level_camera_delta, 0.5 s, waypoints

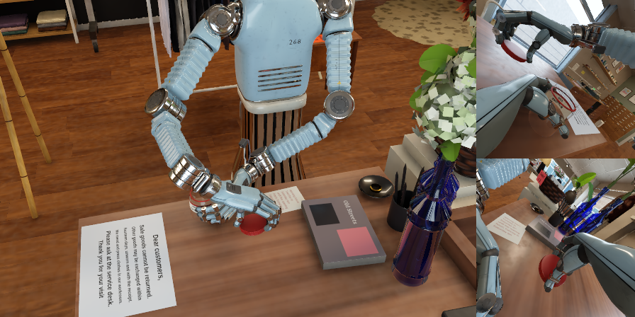R 24 900 876, 1 100 -7, 100 -1 3, 67, tips 16 47 128, 25 130 127, 6 131 127, -12 124 122, -27 128 106. L -120 934 999, -98 19 0, 0 0 100, 82, tips 17 -38 128, 25 -135 128, 7 -137 127, -11 -137 122, -28 -134 106. Camera 988, -1 62 79, 100 2 0

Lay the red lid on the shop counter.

R514570488497503500486t501512501i499489501m500493500r500500500l500502500 L500502500499500501526t500514498i500484500m500484500r500487500l499479497
